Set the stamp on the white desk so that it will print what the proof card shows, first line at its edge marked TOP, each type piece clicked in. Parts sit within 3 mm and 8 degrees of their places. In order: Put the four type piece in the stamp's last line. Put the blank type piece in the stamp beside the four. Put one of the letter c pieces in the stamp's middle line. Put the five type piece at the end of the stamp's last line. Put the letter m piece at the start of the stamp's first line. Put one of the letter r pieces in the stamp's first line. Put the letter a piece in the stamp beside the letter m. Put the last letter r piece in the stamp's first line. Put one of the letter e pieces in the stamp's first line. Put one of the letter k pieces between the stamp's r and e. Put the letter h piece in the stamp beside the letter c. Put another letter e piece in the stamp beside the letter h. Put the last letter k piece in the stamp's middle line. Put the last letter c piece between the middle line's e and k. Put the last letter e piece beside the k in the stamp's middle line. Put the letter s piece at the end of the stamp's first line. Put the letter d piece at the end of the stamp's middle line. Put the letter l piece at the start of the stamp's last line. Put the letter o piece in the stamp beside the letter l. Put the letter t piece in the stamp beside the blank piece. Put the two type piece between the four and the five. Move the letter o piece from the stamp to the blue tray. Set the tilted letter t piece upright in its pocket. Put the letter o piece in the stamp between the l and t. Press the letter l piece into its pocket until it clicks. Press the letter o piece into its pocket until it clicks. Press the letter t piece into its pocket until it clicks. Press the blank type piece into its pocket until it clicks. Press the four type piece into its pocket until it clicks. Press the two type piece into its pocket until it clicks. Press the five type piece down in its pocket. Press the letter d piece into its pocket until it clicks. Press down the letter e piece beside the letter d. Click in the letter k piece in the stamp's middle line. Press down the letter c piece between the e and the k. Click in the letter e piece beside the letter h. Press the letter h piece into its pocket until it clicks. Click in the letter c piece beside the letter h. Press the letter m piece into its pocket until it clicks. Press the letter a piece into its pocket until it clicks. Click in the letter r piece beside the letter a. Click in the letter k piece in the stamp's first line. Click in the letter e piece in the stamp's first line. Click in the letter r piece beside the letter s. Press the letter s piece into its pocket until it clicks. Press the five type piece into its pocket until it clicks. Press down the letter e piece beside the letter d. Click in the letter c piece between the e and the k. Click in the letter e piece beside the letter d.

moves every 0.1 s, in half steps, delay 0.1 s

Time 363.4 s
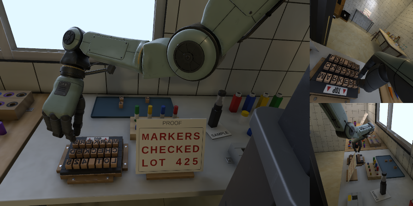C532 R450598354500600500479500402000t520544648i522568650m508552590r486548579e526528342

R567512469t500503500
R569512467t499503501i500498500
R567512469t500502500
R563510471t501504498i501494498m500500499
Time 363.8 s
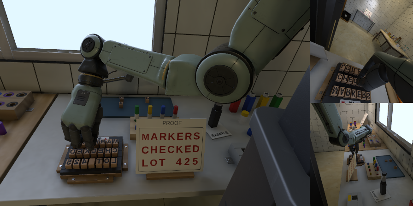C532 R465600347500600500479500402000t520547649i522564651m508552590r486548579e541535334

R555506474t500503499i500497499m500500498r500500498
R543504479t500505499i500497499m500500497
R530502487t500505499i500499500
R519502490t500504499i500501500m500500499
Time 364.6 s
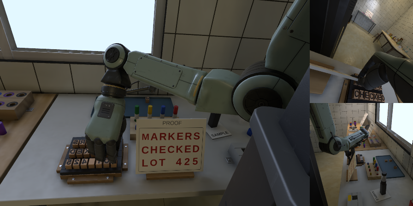C532 R480603340500600500479500402000t519548649i522563650m508552587r486548577e555539326

R501530498t501509497i502491497m500500497r500501498
R501536498t501514496i502486495m500500496r500501497
R500536500r500501497
R500536503m500500496r500501497
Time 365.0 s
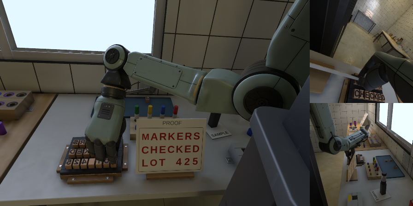C532 R480603340499600501479501402000t520548648i523563651m508553583r486550574e554538326

R499536504m500500496r500501497
R499532504
R499512502m500501498r500501497
R497492497
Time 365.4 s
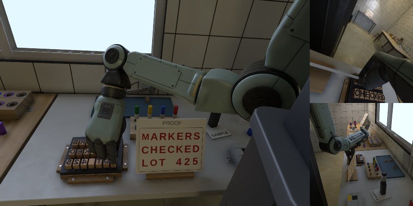C532 R480603340500600500479500402000t520550648i522564651m508553578r486551570e554538326

R480488496m500501499
R467492495
R477502496
R490510499m500500499
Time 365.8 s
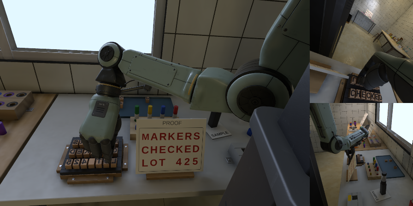C532 R476602339500600500479500402000t519549648i522563650m508554576r486552568e552538327

R500518500
R501522498
R503528497i503484494
R503534497
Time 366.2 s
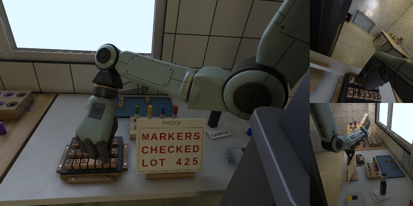C532 R475603339500600500479500402000t519549648i522563651m508554576r486552568e550538328

R503536500
R503536503
R503536505
R503532505
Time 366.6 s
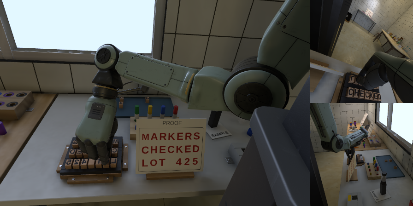C532 R475603339500600501479501402000t520551648i523564651m508554575r486552568e550538328

R503510500
R503490497
R501486499
R503490500i502485495
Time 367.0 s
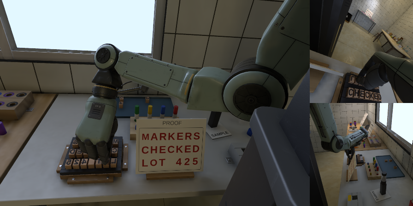C532 R475603339500600501479501402000t519550648i523563651m508554575r486552568e551538328

hold
Ri502486495
Rt501509497i501489496m500500501
R497502500m500500502r500499501
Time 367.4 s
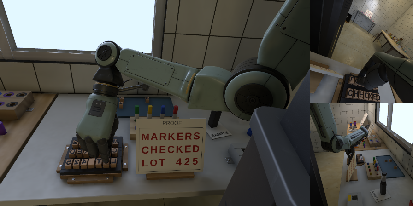C532 R475601339500600500479500402000t519550648i523563651m508554575r486552568e551538328

R486502498t502512496i502486495
R469502496t501507498i501491497m500501498r500501498
R471504496t501502499i501496499m500500499r500500499
R487508499m500499502r500499502
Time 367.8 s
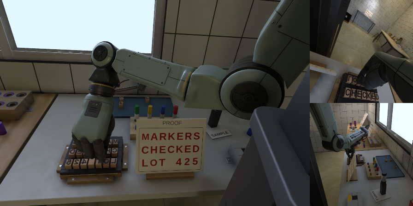C532 R473602339500600500479500402000t519550648i523563651m508554577r486551568e548537329

R498516499m500499505r500498504
R501520498m500499504r500499504
R504528498t501507498i501493498m500500503r500499503
R503534497t501511496i502488495m500500501r500500501
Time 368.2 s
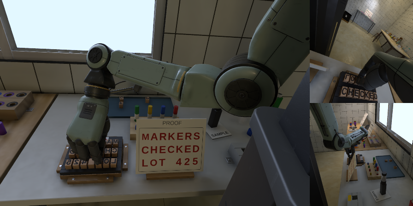C532 R470603339500600500479500402000t520549648i523563651m508553580r486550571e546537329

R501536498t501512496i502486495m500500498r500501498
R503536503i501486495m500500496r500501497
R503536505r500501497
R502534507t501513496m500501497r500501498
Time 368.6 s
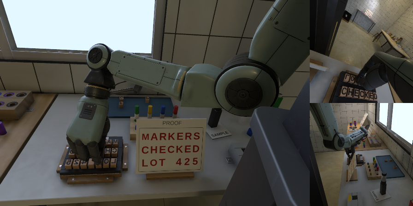C532 R470603339500600501479500402000t520549648i524563651m508553579r486551570e546537329

R500516503
R498494499
R484490497
R467494495t502512496i502485495r500500499
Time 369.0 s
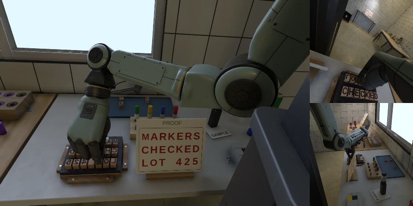C532 R470603339500600500479500402000t519550648i522563651m508554576r486552568e546537329

R474502496
R491508498t502509497i502490496
R498516499t501507498i501493498m500500502r500499502
R501522498t502512496i502487495m500499503
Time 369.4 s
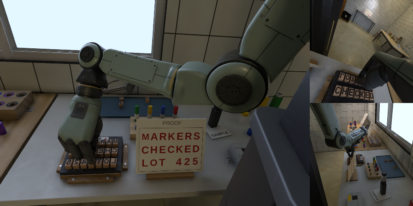C532 R465603338500600500479500402000t519549648i522562650m508554576r486552567e542536331

R503528497t502513496i502486495m500500501r500500501
R503534497m500500499r500501499
R503536500
R502536501m500500499
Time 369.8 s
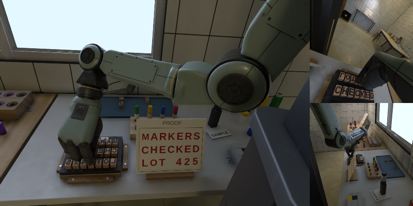C532 R465604338500600501479501402000t519550648i522563651m508554578r486551569e542535331

R502536504
R500534506m500500499
R500516503r500500499
R498492499
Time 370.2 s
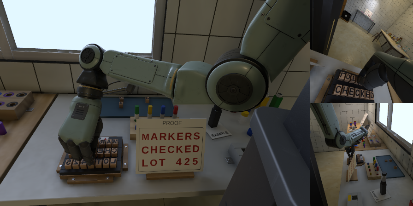C532 R465604339500600500479500402000t519551648i522564651m508554576r486552568e542535331

R486486495t502510496
R470490495t502510496i502486495
R474500496t502511496r500500501
R489506498t502512496i502486495
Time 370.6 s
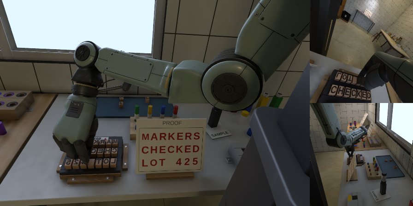C532 R462602338500600500479500402000t518550648i522563651m508554576r486552567e540535331

R498516499
R501522498
R501526498r500500499
R503534497
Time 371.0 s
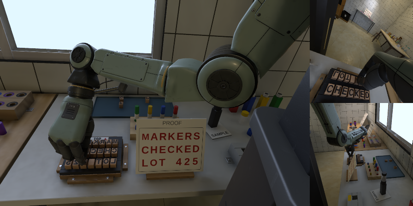C532 R460603338500600500479500402000t519550648i522563651m508554576r486552568e538534332

R503536500
R502536501
R500536506
R502534507
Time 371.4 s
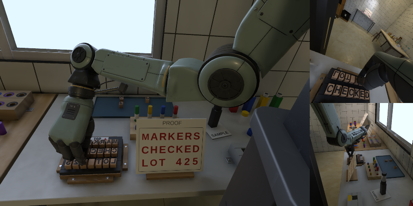C532 R460603338499600501479500402000t519550648i522563651m508554576r486552567e538534332

R502516504
R500494500
R501488499
R501488499i503485495
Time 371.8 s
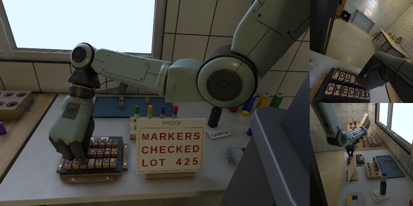C532 R460603338500600500479500402000t518551648i522564651m508554576r486552567e538535332

hold
hold
Rt501506498i500492497m500500501r500500501
R497502500m500500503r500499503
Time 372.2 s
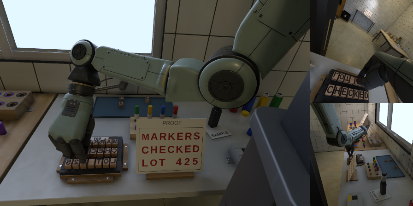C532 R461601338500600500479500402000t519550648i524562650m508554576r486552567e539535332

R484502500t501505498i500494498m500499504r500499504
R469502496t501503499i500499500m500499506r500498505
R471504496t501502499i500501500m500499506r500498506
R489510498t501504499i500499500m500500506r500499505
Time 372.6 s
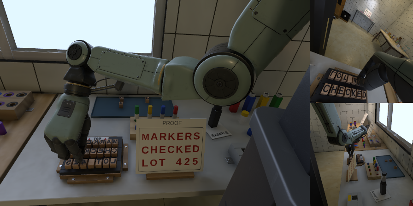C532 R458602338500600500479500402000t518547649i523561650m508553579r486550571e535533333

R500516500t501505499i501497499m500500502r500500502
R501522498
R501526498t502508498i502490497m500500498r500500499
R503534500t502513496i503485495m500500497r500500497
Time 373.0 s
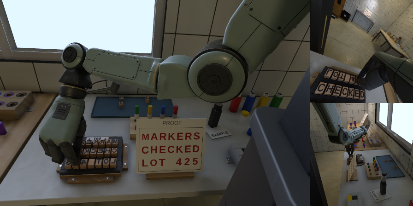C532 R455603337500600500479500402000t519548649i523563651m508552585r486549576e534533333

R503536503t502515495i502485494m500500496
R505534504i501486495m500500496r500501497
R506534508t502517495m500500496r500501497
R502532510t503517495m500500496r500501497
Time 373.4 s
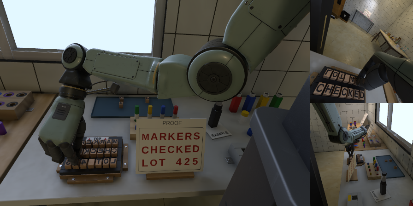C532 R455603337499600499479499402000t518545649i523559650m508552581r486549573e533532334

R502514507m500501497r500501497
R500492503r500501497
R486486498m500501499r500501498
R470492495t502505498i500498499m500500501r500500501
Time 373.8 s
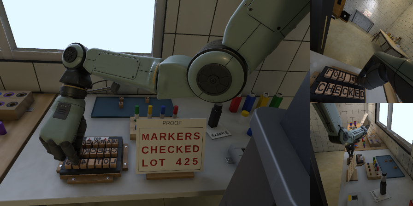C532 R455603337500600499479500402000t518548649i523560650m508553577r486551568e534533333

R474500496m500499505r500499504
R489506498t503514496i502488496
R498516499t503514495i502486495m500500501r500500501
R500522500t503514496m500501497r500501498
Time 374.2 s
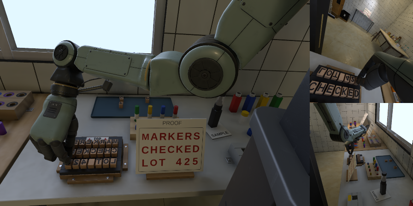C532 R450603337500600500479500402000t518549648i522562650m508553581r486550571e529531334

R504528498t502501500i500501500m500500499r500500499
R503534497t502502500m500499504r500498504
R503536500m500499507r500498506
R503538503m500500507r500499506
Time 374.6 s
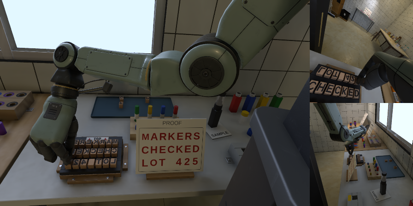C532 R450603337499600501479501402000t518548649i523561650m508553580r486550571e529530334

R503538505m500500505r500500505
R503536505
R504518501t502514495i503483494m500500497r500500497
R503494500
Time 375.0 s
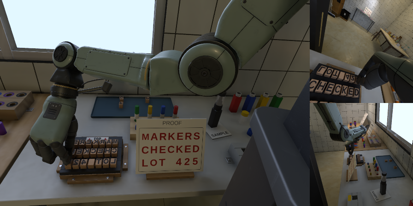C532 R450603337500600501479501402000t519549649i523562650m508552588r486549579e528530335

R500490518m500500496
R497492546m500500496r500500497
R499496547t501501500i497502500m500501498r500501498
R499498534m500500502r500500501
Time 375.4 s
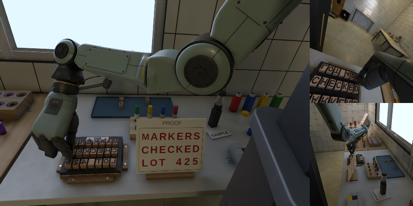C532 R450602341500600500479500402000t518548649i525560650m508552583r486549574e528530337

R497504516m500500505r500499504
R498510506m500500505r500499505
R501516498m500500504r500500504
R503520497
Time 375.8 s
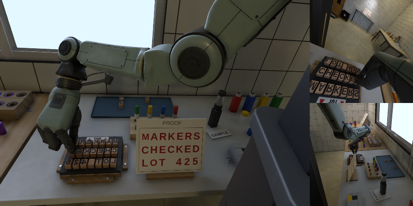C532 R449603346500600500479500402000t518546649i523561650m508552586r486548577e526528339

R503526497
R503532497m500500501r500500501
R503532500
R503532503
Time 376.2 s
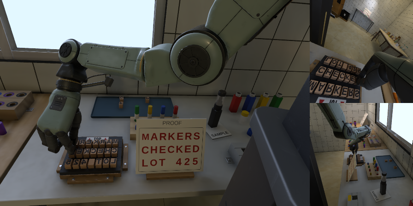C532 R449604346499600500479500402000t517546649i523560649m508552589r486549579e525528339

R503532505
R502532507
R502514504
R503492500
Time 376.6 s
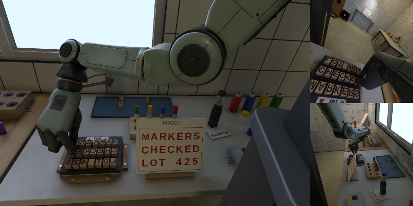C532 R449604346499600499479499402000t517546649i523560650m508552589r486549580e525528340

R501486499
R501488498
hold
R501498498
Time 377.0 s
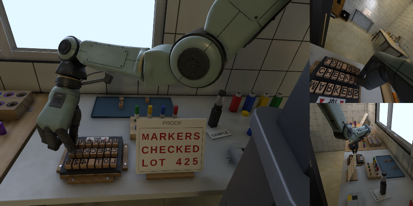C532 R449602346500600500479500402000t517546649i523561650m508552589r486549580e526529339

hold
hold
R513502501
R533502502
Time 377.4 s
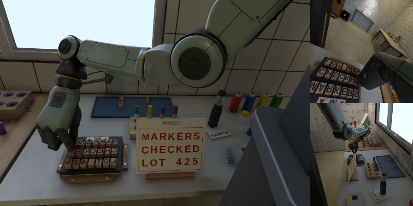C532 R449602346500600500479500402000t517546649i523561650m508552589r486549580e526529339

R533504502
R514508502
R502516501
R497522500i500502501
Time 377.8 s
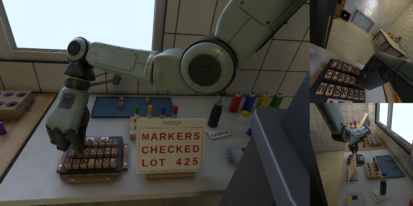C532 R455602347500600500479500402000t517546649i523561650m508552589r486549580e531531338

R498524499
R504532498i500501500
R506532500t503510497i502489496m500500497r500500497
R506532502m500500496r500500496
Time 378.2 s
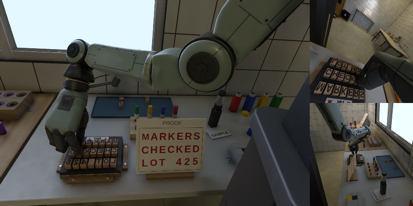C532 R454604346499600500479500402000t517547649i523562650m508552589r486549580e530530338

R503532505m500500496
R505532507i501490497m500500497r500501497
R506516505
R507492501
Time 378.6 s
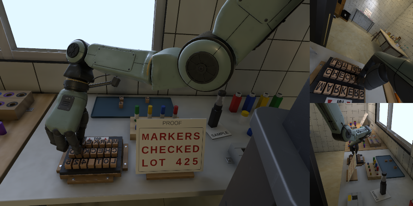C532 R454604347499600500479500402000t518547649i523562650m508552584r486549575e529530338

R517486502m500500499r500500499
R533492502t502504499i500501500
R531500501i500501500m500500502r500499502
R514506499m500500504r500499504
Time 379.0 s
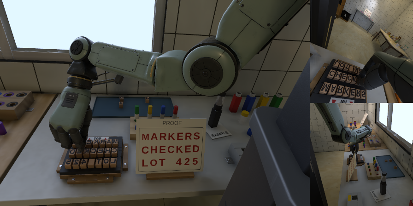C532 R458602347500600500479500402000t517547649i523561650m508552583r486550574e534532337

R501514498t502503499m500500504r500499504
R498524499m500500503r500500503
R498524499t502505499
R501530498t502507499i500498500
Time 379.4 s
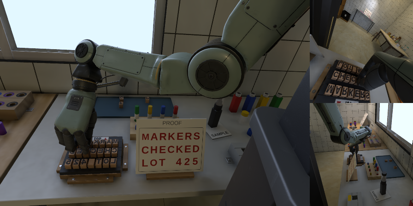C532 R459604347500600500479500402000t518546649i523560650m508552588r486548578e535532337

R502532501
R500534506t502504499i500503501
R501534508t503518494i502486494m500500496r500500496
R501534508
